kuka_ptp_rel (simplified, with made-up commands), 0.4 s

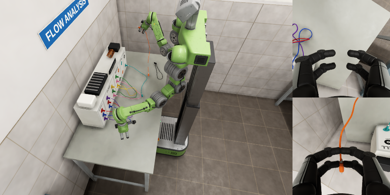R joints 44 -16 81 75 138 124 10, 452 -544 402, 48 -44 -76, 22 90 -38, 0, tips 19 -5 130, 18 4 130, -18 11 129, -18 -11 129. L joints 46 -14 74 51 122 145 10, 375 496 194, 0 0 -100, -40 92 0, 26, tips 18 21 131, 18 -21 130, -18 -21 131, -18 21 131. Torso joints 847. Base. Camera 125 1012 1284, 11 -62 -78, -98 -18 0

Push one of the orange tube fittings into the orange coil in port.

R: PTP_REL {A1 2.16, A2 5.54, A3 2.57, A4 2.83, A5 -1.24, A6 2.54, A7 -1.04}
L: PTP_REL {A1 -0.10, A2 -0.18, A3 0.70, A4 -0.64, A5 0.16, A6 -0.26, A7 0.29}
L: GRIP(26.0)
SET_torso({t1 -1.0})
